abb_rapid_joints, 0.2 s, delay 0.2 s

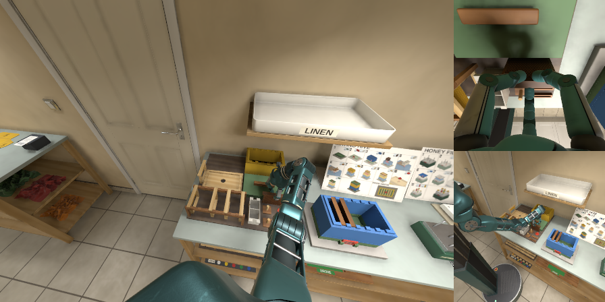R joints -25 45 59 39 -98 108, 533 281 958, -4 -4 -100, 27 -96 3, 18, tips 0 -15 150, 12 7 150, -20 11 153. Torso joints 739. Base. Head 55 42. Camera 78 69 1641, 43 61 -67, 82 -57 0
MoveAbsJ [-24.9,45.4,59.0,38.6,-97.8,107.8], vmax, fine, tool0;
g_MoveTo 18.2;
Set_thumb [0.0,-15.3,150.4];
Set_index [12.3,7.1,150.4];
Set_middle [-19.7,11.4,152.6];
Set_torso [739.4];
Set_base [0.0,0.0,0.0];
Set_head [55.0,42.0];

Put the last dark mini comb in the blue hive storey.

MoveAbsJ [-23.0,47.7,68.2,39.6,-104.8,117.2], vmax, fine, tool0;
g_MoveTo 3.6;
Set_thumb [0.0,-11.5,148.9];
Set_index [5.9,3.8,147.4];
Set_middle [-7.4,4.2,147.4];
